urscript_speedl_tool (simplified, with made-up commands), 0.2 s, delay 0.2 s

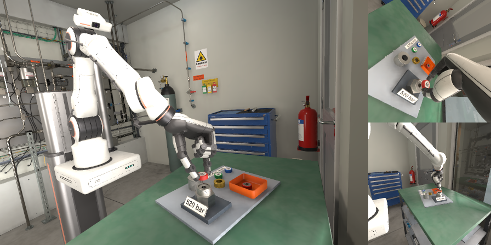R 31 233 529, 21 95 -25, 77 0 64, 15, tips 22 40 177, 22 89 179, 10 63 92, -14 60 82, -31 58 74. Base. Camera 364, -1 14 99, 99 10 0

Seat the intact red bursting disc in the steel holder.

speedl(in_tool([0.003, 0.000, 0.012, 0.00, 0.00, 0.00]), a=5)
rq_move(255)
set_thumb([0.000, 0.000, 0.000])
set_index([0.000, 0.000, 0.000])
set_middle([0.000, 0.000, 0.000])
set_ring([0.000, 0.000, 0.006])
set_little([0.000, 0.000, 0.000])
set_base([0.000, 0.000, 0.00])
